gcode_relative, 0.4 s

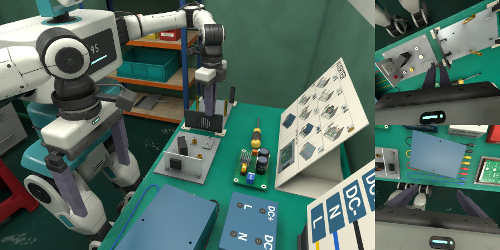R 356 -277 207, 0 0 -100, 0 -100 0, 128. L 429 194 116, 0 -1 -100, 19 98 -1, 12. Base. Camera 647 -531 579, -32 76 -57, 93 37 -3

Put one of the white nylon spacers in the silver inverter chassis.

T2 G91 G1 X1.4 Y81.3 Z-18.1 A0.0 B0.3 C11.0 S8.7
